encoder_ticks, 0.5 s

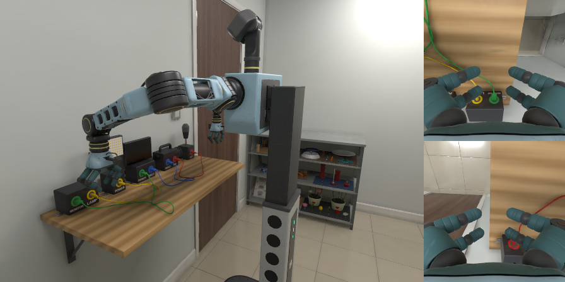R joints 68 77 -86 115 -102 76 124, 398 -335 102, 0 -1 -100, -8 100 -1, 33, tips 19 -25 109, 19 25 110, -19 25 110, -19 -25 109. L joints 52 97 -71 102 -90 70 97, 359 512 126, 0 1 -100, -2 100 1, 39, tips 19 27 112, 19 -28 112, -19 -27 112, -19 27 112. Torso joints 847. Base. Camera -345 1007 472, 49 -84 -22, -86 -50 0
2818,2925,1066,3353,882,2913,3464,33,19,-25,109,19,25,110,-19,25,110,-19,-25,109,2641,3154,1237,3213,1023,2849,3156,39,19,27,112,19,-28,112,-19,-27,112,-19,27,112,847,0,0,2048

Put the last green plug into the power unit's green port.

2818,2925,1066,3354,882,2913,3464,33,19,-25,109,19,25,110,-19,25,110,-19,-24,109,2642,3179,1240,3233,1038,2856,3150,39,19,28,112,19,-28,112,-19,-27,112,-19,27,112,847,0,0,2048
